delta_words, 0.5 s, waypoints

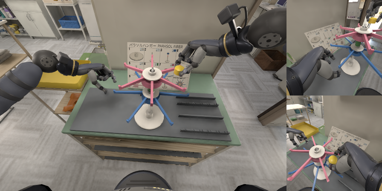R 129 261 333, -49 87 -10, -20 0 98, 15, tips 15 25 124, 15 66 125, 6 45 63, -10 43 56, -22 42 51. L -149 372 364, 53 81 -26, -54 9 -84, 29, tips 15 -16 124, 15 -77 125, 7 -43 74, -10 -40 66, -21 -39 59. Base. Head 0 51. Camera 628, 0 78 63, 100 0 0

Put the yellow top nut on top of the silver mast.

R left 92 up 20 away 12 tipaway 0 close 15t502520494i503481494m500500500r500500500l501499501 L right 30 down 130 tipaway 4 cw 9 tipleft 1 open 1t500500500i500500500m500500499r500500499l500500500 B500500500
